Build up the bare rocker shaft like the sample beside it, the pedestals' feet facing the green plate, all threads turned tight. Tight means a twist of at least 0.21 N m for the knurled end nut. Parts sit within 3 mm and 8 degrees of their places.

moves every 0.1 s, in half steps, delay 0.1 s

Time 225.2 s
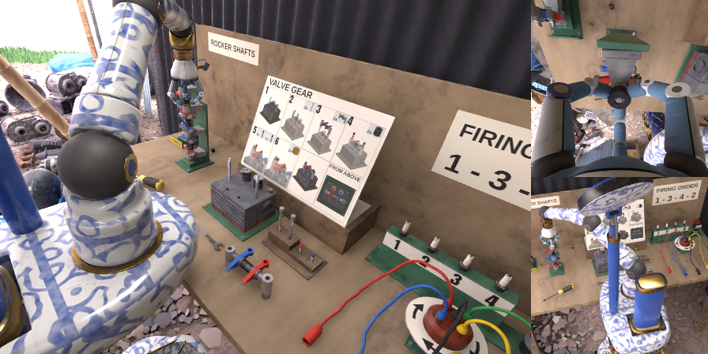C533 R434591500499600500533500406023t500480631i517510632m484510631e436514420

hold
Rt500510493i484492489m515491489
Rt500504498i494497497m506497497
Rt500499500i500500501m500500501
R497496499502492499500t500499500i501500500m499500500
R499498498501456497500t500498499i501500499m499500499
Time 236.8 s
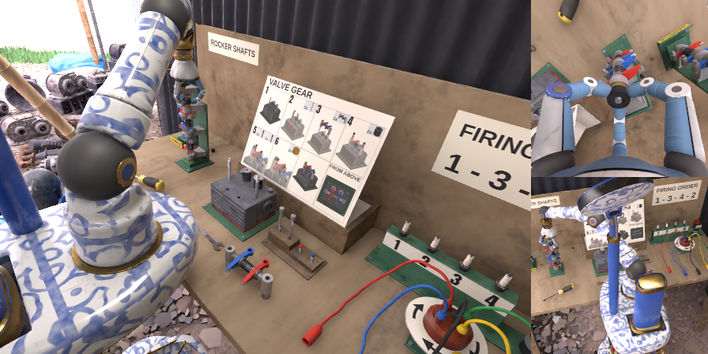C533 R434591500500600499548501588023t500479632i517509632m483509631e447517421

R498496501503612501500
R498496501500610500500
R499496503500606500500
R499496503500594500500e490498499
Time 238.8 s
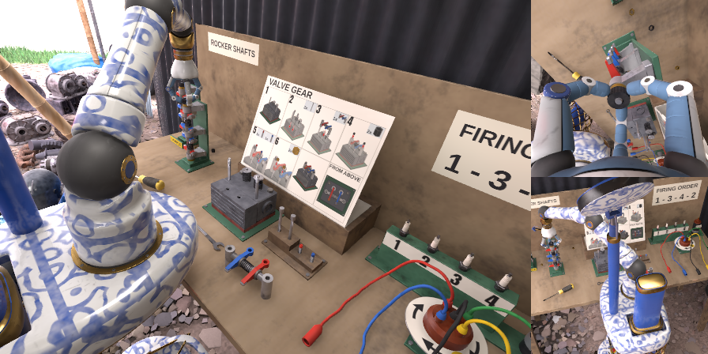C533 R434591500500600500600500505031t500476632i521509632m481515632e442516420

R500500500500380500500t500498500m495499499
R500500500500380500500i501503500m497499500
R501500497500380500500m499499501
R501500497500382500500t500500501e525508503
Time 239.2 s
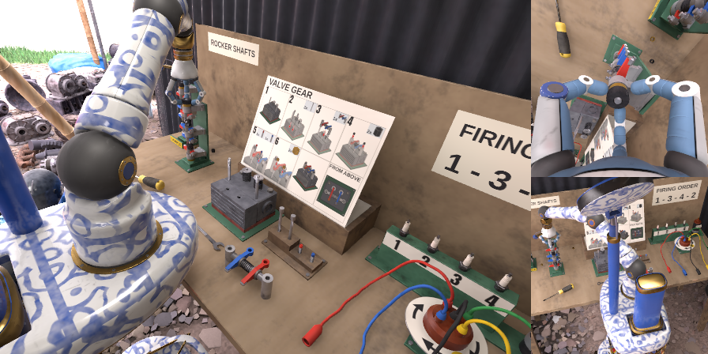C533 R434591500500600500560500580037t500474632i523513632m477514632e446517420

R502500499499396498500
R500500500499414498500
R498500501500448500500i500500501
hold
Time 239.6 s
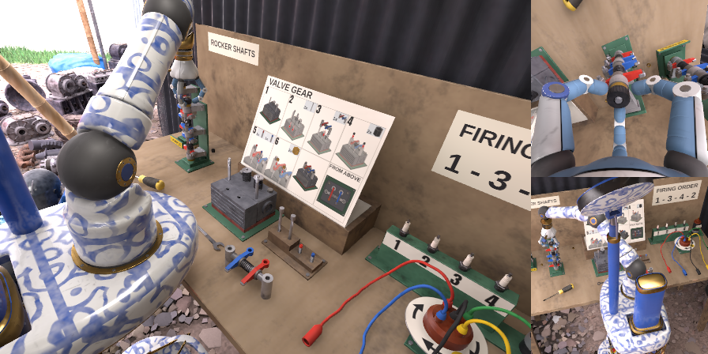C533 R434591500500600500502500600037t500474633i523513632m477514633e449518421

hold
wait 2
R501498497t500505500i495498500m504497500
hold
R501498497i495497500m504497500
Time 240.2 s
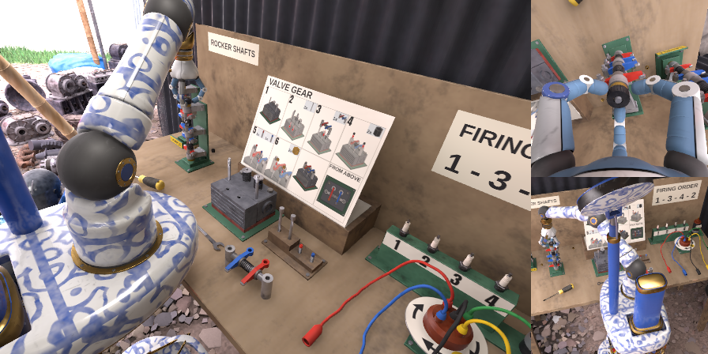C533 R434591500500600500502500600033t500476633i521512633m479512633e449518421

Rt500498500i495497500m505497500
Ri499499500
Rt500502498i496497497m504498498
Rt500510495i487493491m512494492
R500500500500502500500t500515491i480489484m519490484
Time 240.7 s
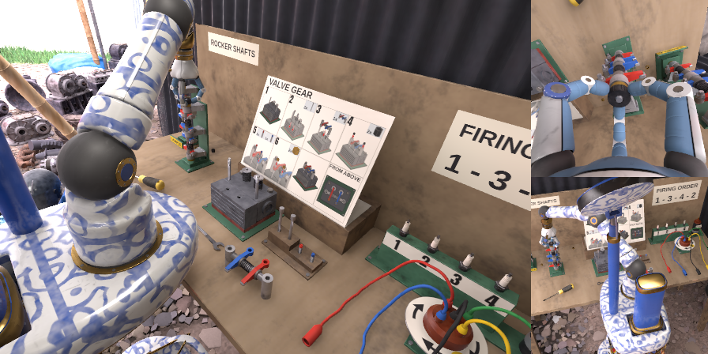C533 R434591500500600500502500600027t500477632i518510633m482510633e449518421

R502498499500512500500t500514492m519489485
R500498500500524500500t500510495i485491490m514492490
R500498500500532500500
R500496500502534499500t500511494i482491488m515490489
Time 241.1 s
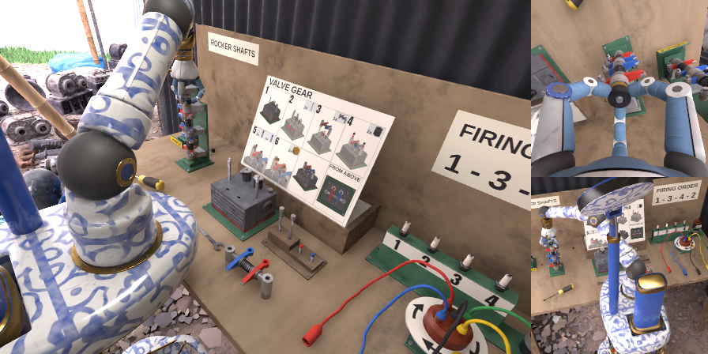C533 R434591500500600499513501599024t500479632i518509632m484510632e449518421

R499498498502534499500t500513492i479492485m516488486
R499498498500534500500t500514491i477492484m517487485
R499496498500534500500i476492483m516486485
R498496501500532500500i476493483
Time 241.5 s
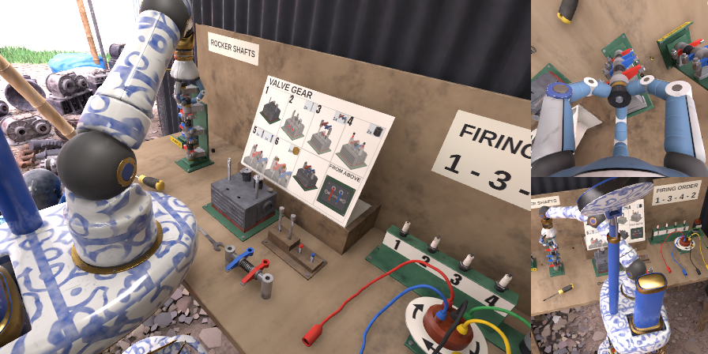C533 R435591500500600499537501593024t500479631i519507632m486512632e447517420

R498496501500530500500m515485485
R498496501500530500500
R498496501502528499500
R498496501502526499500
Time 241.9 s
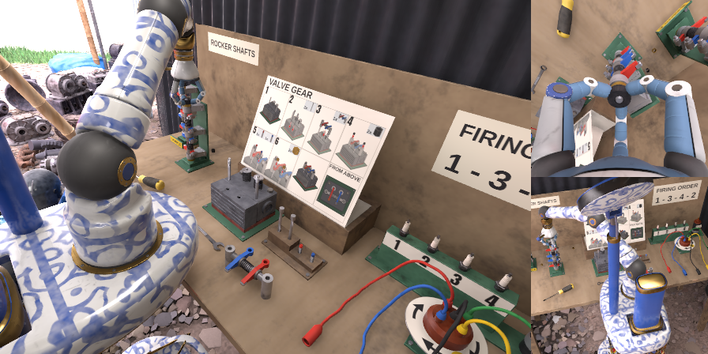C533 R435591500500600499556501583023t500479631i519507632m486511632e446517420

R498496501500526500500t500514491i476495484m515484485
R498496501500526500500
R498496501500524500500
R498496501500524500500
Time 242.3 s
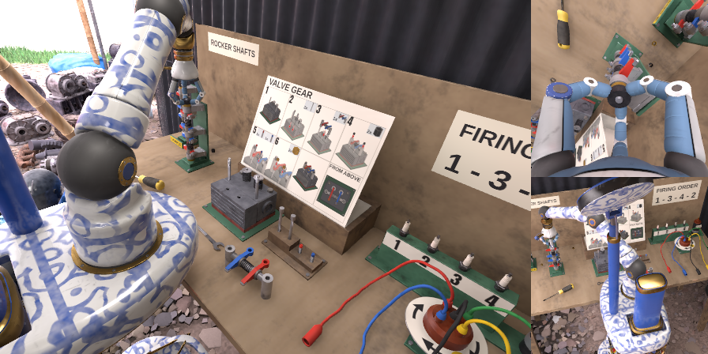C533 R435591500500600500569500572023t500479631i519507632m485511632e445516420

R498496501500524500500
R498496501500524500500i475496484
R498496501500522500500
R498496501500518500500m514483485
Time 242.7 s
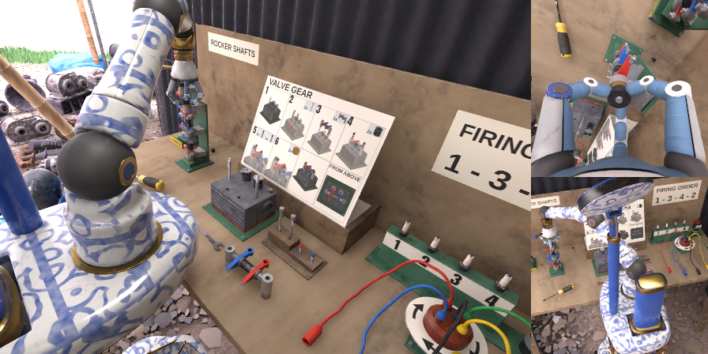C533 R435591500500600499580500560023t500479631i519507632m485511632e445516420

R498496501502512499500
hold
hold
R500496500500510500500
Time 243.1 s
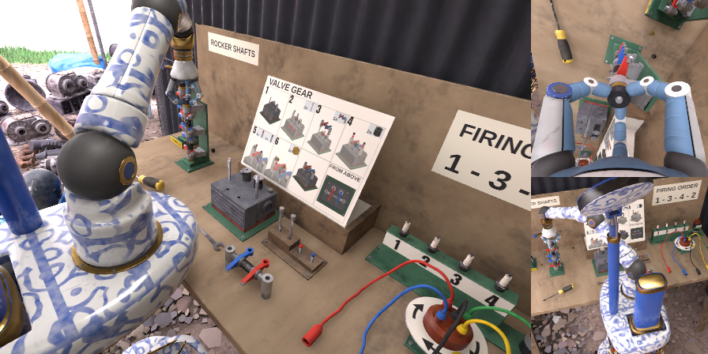C533 R434591500500600500583500555023t500479631i518508632m485511632e444516420

R500496500500518500500
R500496500500522500500
R500496500500522500500i475497484m515482485
R500496500500522500500
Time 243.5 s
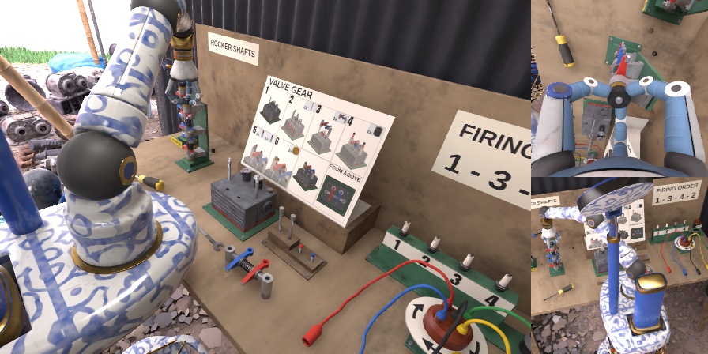C533 R434591500500600500589500546023t500479631i517508632m484511632e444516420

R500496500500522500500
R500496500501522502500
R499496498501518502500
R501496497500512500500t500514490i476498484m515481484
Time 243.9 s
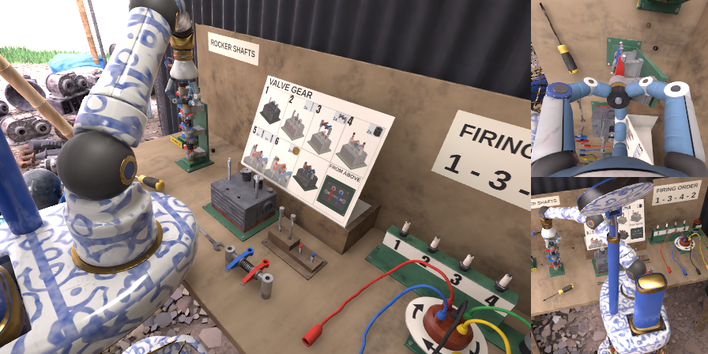C533 R434591500500600500594500533023t500479632i517507632m484511632e443516420

hold
hold
R500496500500510500500e506500498
R500496500500518500500i476499485m515480485
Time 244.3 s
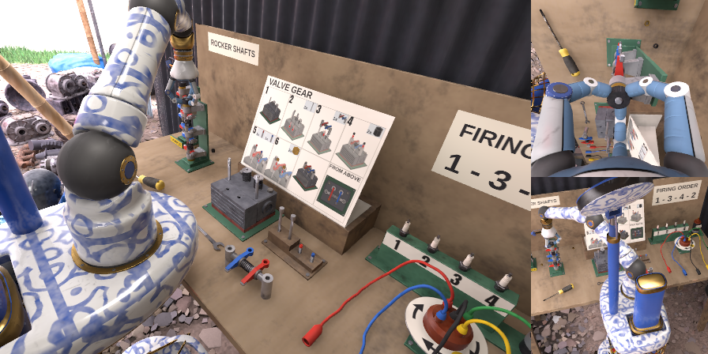C533 R434591500500600500595500530023t500479631i517508632m484511632e443516420

R501496497501522502500
R501496497501522502500
R499496498500524500500
R499496498500524500500
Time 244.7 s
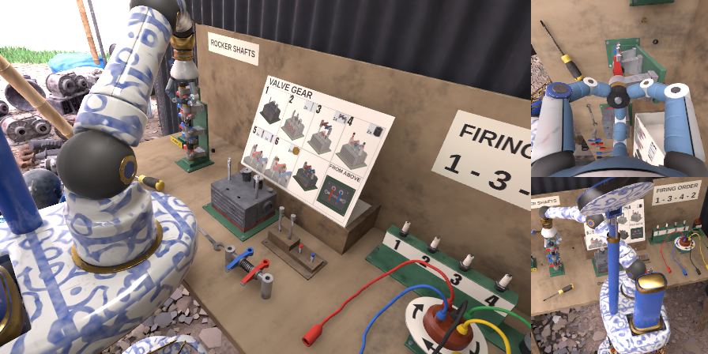C533 R435591500500600500599500516023t500479632i515511632m484511632e443515420

R499496498500522500500
R499496498502518499500
hold
R499496498500506500500t500515490i479495486m515480484
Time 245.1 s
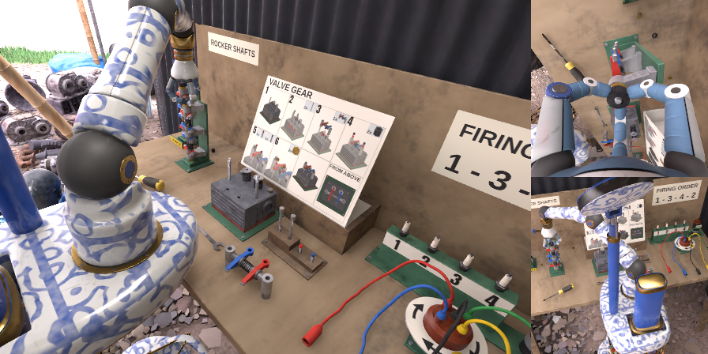C533 R435591500500600500600500504023t500479631i515511632m484511632e442515420

hold
hold
R499496498500510500500
R499496498500518500500
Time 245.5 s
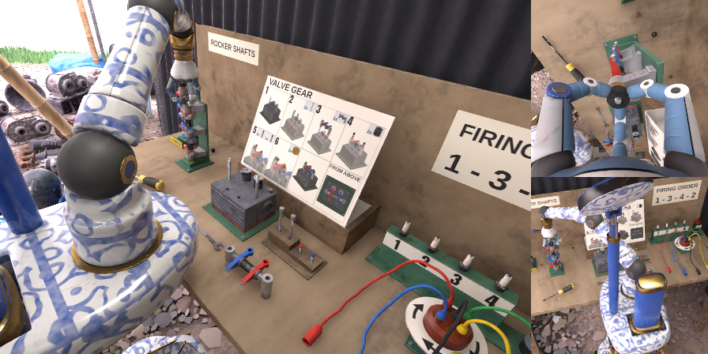C533 R435591500500600500600500503023t500479632i515511632m484511632e442515420

R500496500501522502500
R500496500503524501500
R499496498502524499500i480494487
R499496498500524500500
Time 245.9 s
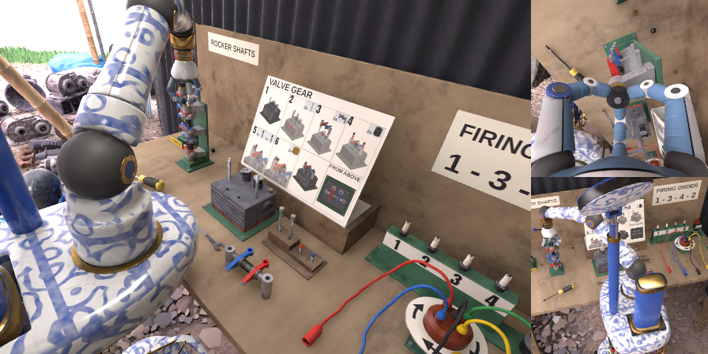C533 R435591500500600500599500488023t500479632i515511632m484511632e442515420

R498496501500522500500
R498496501500518500500
R498496501500512500500t500516489i482493487m513479484
hold
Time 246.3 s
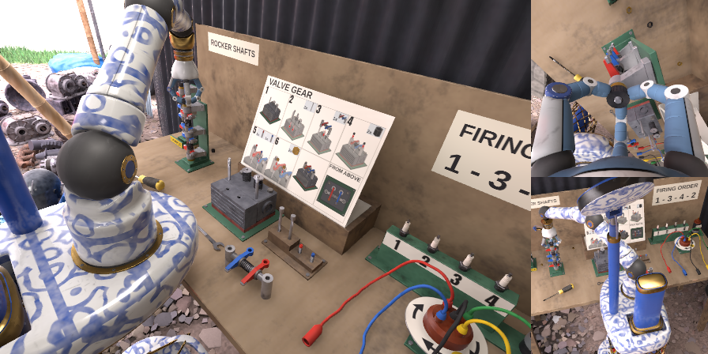C533 R435591500500600500597500476023t500479632i514512632m485512632e441515420

hold
Rt500512492i486494491m512484488
Rt500504497i495498497m504494497
Rt500499500i500500501m500500501
Rt500499500i500501500m499500500
Rt500498500i501501500m498500500
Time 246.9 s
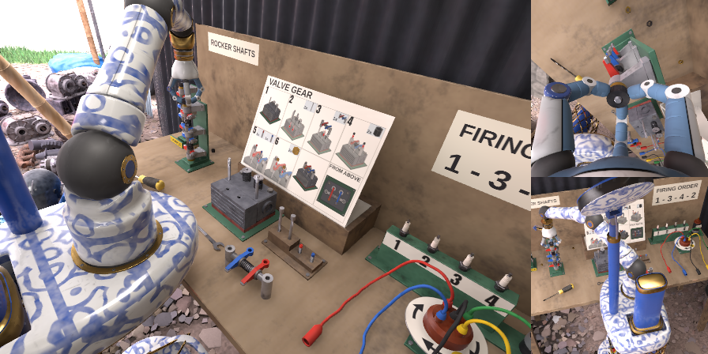C533 R435591500500600500597500475026t500477632i515512633m485514633e441515420

R497496499t500498500i501501499m498499499
R495478496t500495500i506503499m494501499
R491458489t500491502i513505500m487503500
R477448475t500489507i520508507m483506507
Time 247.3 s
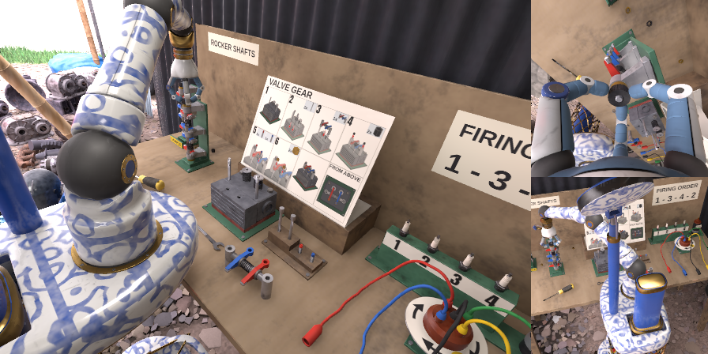C533 R434588500500600500597500475034t500473632i519515632m480514632e440513419

R463448462t500487511i516506511m485506511
R453456452i509503509m492504509
R445468445t500494505i502500505
R442480442t500496502
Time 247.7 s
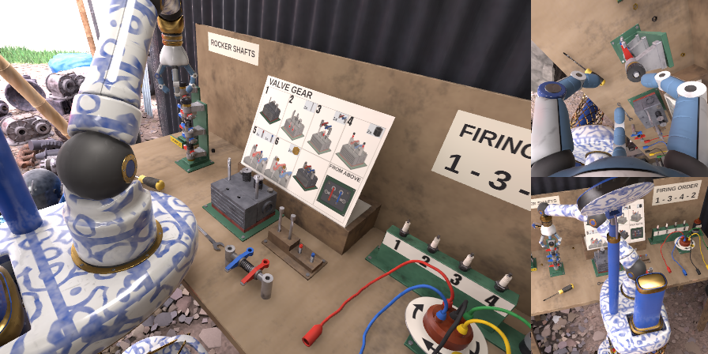C533 R426578491500600501597500475067t500459643i537521643m464521643e437503410

R447488446t500499500
R460494459t500501499i499500500
R477496475
R489498490
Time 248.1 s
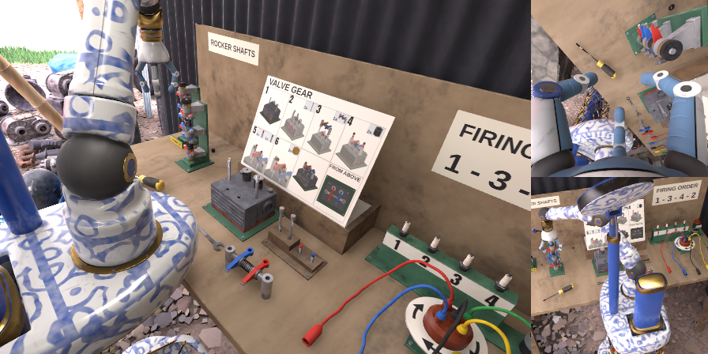C533 R416576481500600500597500475067t500458644i536521644m464521643e434498403

hold
hold
hold
hold
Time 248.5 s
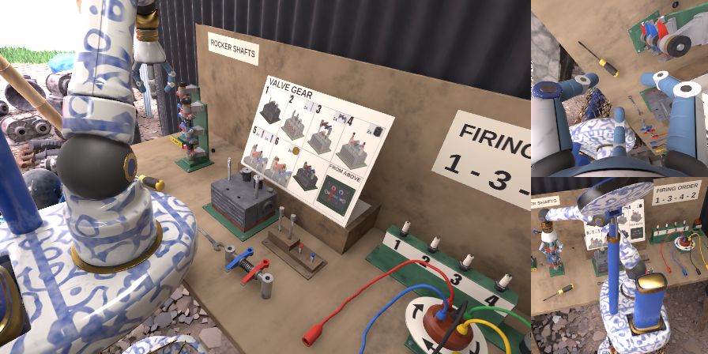C533 R415576481500600500597500475067t500459643i536521644m464521643e434498403

hold
hold
hold
hold
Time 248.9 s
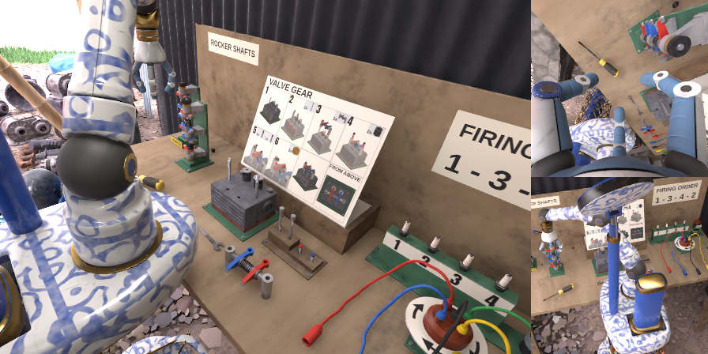C533 R415576481500600500597500475067t500459643i536521644m464521643e434498403

hold
hold
hold
hold
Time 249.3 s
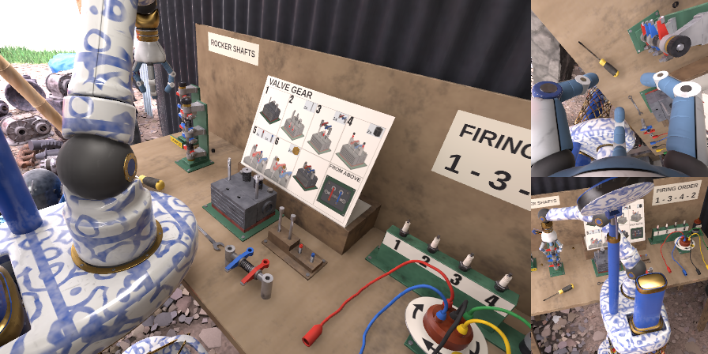C533 R415576481500600500597500475067t500459643i536521644m464521643e434498403

done
